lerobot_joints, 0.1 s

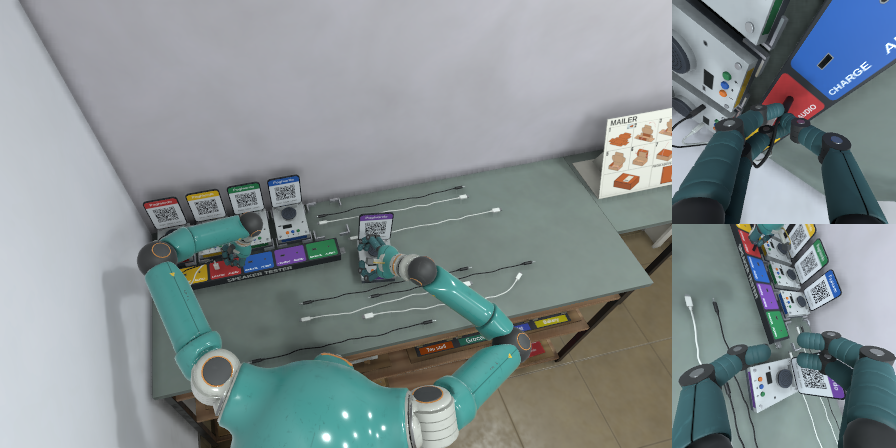R joints 67 56 -29 125 -110 62 -124, 497 -34 245, 45 70 -55, 77 1 64, 25, tips 0 -22 130, 12 21 131, -12 20 130. L joints 109 70 -106 93 -95 83 -79, 518 392 76, -3 43 -90, -58 -75 -33, 0, tips 0 4 144, 12 -8 147, -12 0 145. Torso joints 439. Base. Camera -236 -95 1388, 59 10 -80, 16 -99 -1
{"right_j1.pos": 67.0, "right_j2.pos": 56.2, "right_j3.pos": -28.6, "right_j4.pos": 125.3, "right_j5.pos": -110.4, "right_j6.pos": 62.3, "right_j7.pos": -123.7, "right_grip.pos": 20, "right_thumb_x.pos": 0.0, "right_thumb_y.pos": -21.9, "right_thumb_z.pos": 129.7, "right_index_x.pos": 11.5, "right_index_y.pos": 20.7, "right_index_z.pos": 130.7, "right_middle_x.pos": -11.5, "right_middle_y.pos": 20.2, "right_middle_z.pos": 130.5, "left_j1.pos": 109.3, "left_j2.pos": 70.5, "left_j3.pos": -105.7, "left_j4.pos": 92.8, "left_j5.pos": -94.6, "left_j6.pos": 83.2, "left_j7.pos": -79.3, "left_grip.pos": 0, "left_thumb_x.pos": 0.0, "left_thumb_y.pos": 3.9, "left_thumb_z.pos": 144.4, "left_index_x.pos": 11.5, "left_index_y.pos": -8.1, "left_index_z.pos": 147.2, "left_middle_x.pos": -11.5, "left_middle_y.pos": -0.3, "left_middle_z.pos": 145.0, "t1.pos": 438.7, "forward.pos": 0.0, "left.pos": 0.0, "turn_left.pos": 0.0}

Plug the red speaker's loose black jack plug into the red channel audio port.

{"right_j1.pos": 67.2, "right_j2.pos": 56.1, "right_j3.pos": -28.6, "right_j4.pos": 125.2, "right_j5.pos": -110.4, "right_j6.pos": 62.4, "right_j7.pos": -123.7, "right_grip.pos": 20, "right_thumb_x.pos": 0.0, "right_thumb_y.pos": -21.4, "right_thumb_z.pos": 129.0, "right_index_x.pos": 11.5, "right_index_y.pos": 20.7, "right_index_z.pos": 130.6, "right_middle_x.pos": -11.5, "right_middle_y.pos": 20.3, "right_middle_z.pos": 130.4, "left_j1.pos": 108.8, "left_j2.pos": 70.4, "left_j3.pos": -105.8, "left_j4.pos": 92.6, "left_j5.pos": -94.5, "left_j6.pos": 82.9, "left_j7.pos": -79.6, "left_grip.pos": 0, "left_thumb_x.pos": 0.0, "left_thumb_y.pos": -13.8, "left_thumb_z.pos": 134.4, "left_index_x.pos": 11.5, "left_index_y.pos": 10.9, "left_index_z.pos": 138.4, "left_middle_x.pos": -11.5, "left_middle_y.pos": 11.0, "left_middle_z.pos": 139.2, "t1.pos": 438.3, "forward.pos": 0.0, "left.pos": -0.2, "turn_left.pos": 0.0}
